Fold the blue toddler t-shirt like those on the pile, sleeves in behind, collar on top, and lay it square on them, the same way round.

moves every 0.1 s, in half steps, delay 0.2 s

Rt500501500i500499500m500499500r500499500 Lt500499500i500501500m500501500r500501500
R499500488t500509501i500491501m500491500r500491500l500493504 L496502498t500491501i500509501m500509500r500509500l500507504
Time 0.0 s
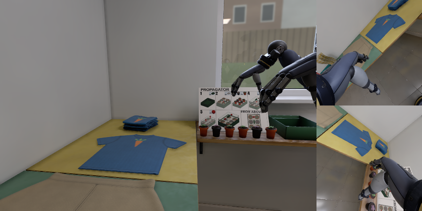C511 R602529470500600500408500540096t515488623i521606624m504606625r487607622l472604602e687529456 L581525366500600500592500460096t515512623i521394624m504394625r487393622l472396602e627538312

R497500472t500511501i500487501m500488500r500488500l500491505 L490504498t500489501i500513501m500512500r500512500l500509505e491496487
R497502453t500515501i500486501m500488500r500488500l501491504 L483508499t500485501i500514501m500512500r500512500l501509504e483492475
R497504435t500513500i500488500m500488500r500488500l501490504 L476512495t500487500i500512500m500512500r500512500l501510504e478490466
R495504425t500512500i500489500m500488500r500488500l500492503 L472514494t500488500i500511500m500512500r500512500l500508503e475488462
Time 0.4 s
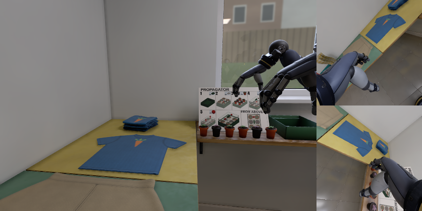C511 R601530465500600500408500540079t515500624i521592626m504595625r487595622l472596607e687530454 L579526366500600499592500460079t515500624i521408626m504405625r488405622l472404607e625538309

R493504424t500502500i500500499m500499500r500493500l500494502 L471514496t500498500i500500499m500501500r500507500l500506502e481490469
R495504425t500512500i500495500m500497500r500495500l500494500 L473514496t500488500i500505500m500503500r500506500l500506500e490494482
R496506428t500503500i500497500m500496500r500497500l500498500 L475512497t500497500i500503500m500504500r500503500l500502500
R497504435t500509499i500494500m500496499l500498499 L477510498t500491499i500506500m500504499l500502500
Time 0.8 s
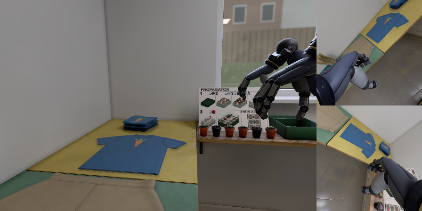C511 R600531448500600500408500540061t515510625i521585625m504587625r488584622l473586610e684533447 L573529365500600499592500460062t515490625i521415625m504413625r488416622l473414610e622536303

R497502448t501518497i500488499m500492499l500499500 L481508498t501482497i500512499m500508499l500501500
R497500468t500498500i500501500m500498500 L488506497t500502500i500499500m500502500
R498500486
Ri500506500 Li500494500
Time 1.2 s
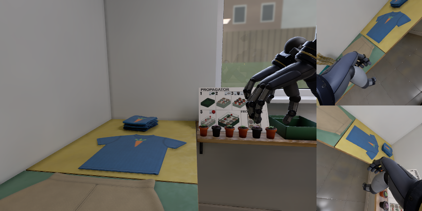C511 R600531437500600500408500540038t516524623i521575625m504579625r488582622l472584609e681535442 L568531364500600500592500460038t516476623i521425625m504421625r488418622l473416609e621535302

Rt500495500i500502500
Lt500502500
L500500500 B500500495
B500500483
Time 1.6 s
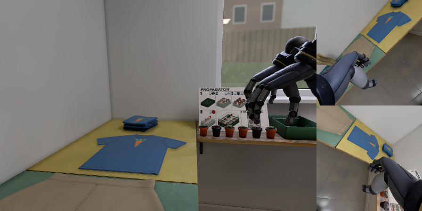C511 R599531437500600500408500540053t515513624i521581625m504581625r488582622l472584609e681535442 L568531365500600500592500460053t515487624i521419625m504419625r488418622l473416609e621535302

B500500466
R504500506 L502500505 B500500451
L502500505500500500500 B500500439
L502498505 B500500433
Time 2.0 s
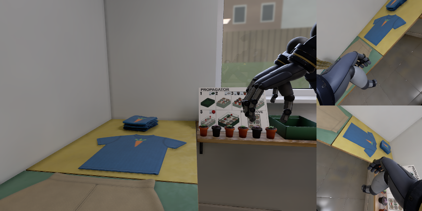C511 R608531446500600500412500548053t515513624i521582625m504581625r488582622l472584609e689535444 L570531376500600500588500452053t515488624i521419625m504419625r488418622l472416609e617535310

B500500432
R501500498 B500500436
B500500444
B500500456
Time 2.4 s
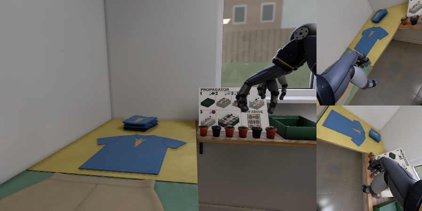C511 R627531462500600500422500562053t515513624i521582625m504581625r488582622l472584609e704535445 L577531400500600500578500437053t515488624i521419625m504419625r488418622l472416609e612535324

L499500497 B500500472
R497500497 B501500488
R495500496 L496500494 B505500498
B512500501
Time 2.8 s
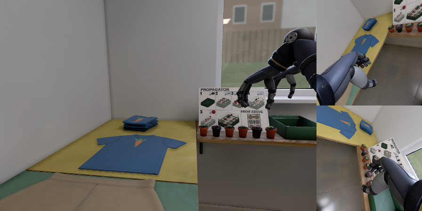C511 R640531470500600500430500571053t515513624i521582625m504581625r488582622l472584609e717535444 L584531415500600500570500429053t515488624i521419625m504419625r488418622l473416609e609535337

B522500501
B531500501
B540500501
B547500500
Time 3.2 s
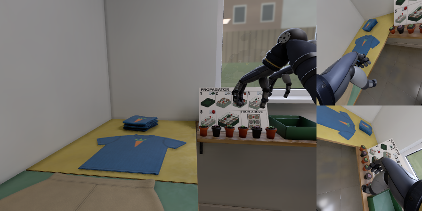C511 R634531475500600500430500571053t515513624i521582625m504581625r488582622l472584609e711535450 L578531420500600500570500429053t515488624i521419625m504419625r488418622l473416609e603535343

B553500500
B559500500
B564500500
L498502504 B567500500
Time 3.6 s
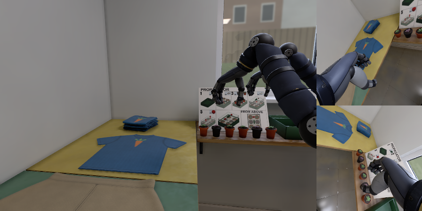C511 R618531491500600500430500571053t515513624i521582625m504581625r488582622l472584609e695535466 L562531436500600500570500429053t515488624i521419625m504419625r488418622l473416609e587535359

B569500500
B570500500
B569500500
B567500500
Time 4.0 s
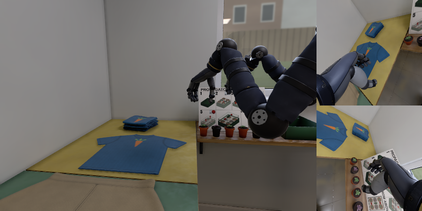C511 R596531513500600500430500571053t515513624i521582625m504581625r488582622l472584609e674535487 L540531457500600500570500429053t515488624i521419625m504419625r488418622l473416609e566535380

B565500500
B561500500
B555500500
B548500500
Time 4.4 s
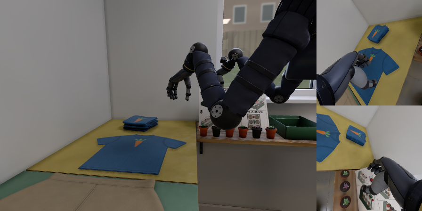C511 R576531533500600500430500571053t515513624i521582625m504581625r488582622l472584609e654535507 L520531478500600500570500429053t515488624i521419625m504419625r488418622l473416609e547535400

B541500500
B533500500
B524500500
B515500500
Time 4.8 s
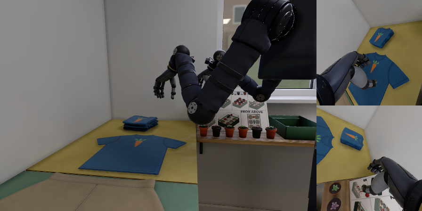C511 R563532546500600500430500571053t515513624i521582625m504581625r488582622l472584609e641535520 L507532491500600500570500429053t515488624i521419625m504419625r488418622l473416609e534535413

B507500501
B504500508
B508500519
R498498499 L499500497 B515501533
